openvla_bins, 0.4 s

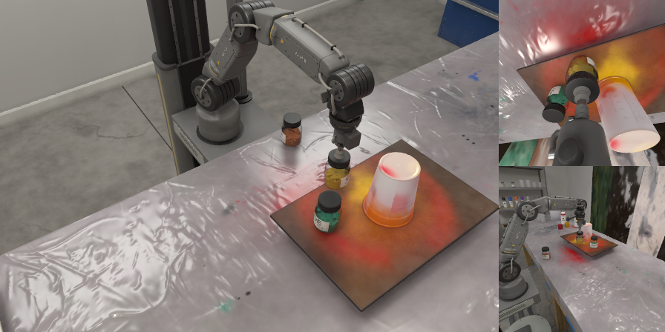R 209 -24 1059, 3 71 71, 85 -39 35, 0. Base. Camera 1812, -4 -71 -70

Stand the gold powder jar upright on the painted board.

136 149 132 128 128 128 0 128 128 128
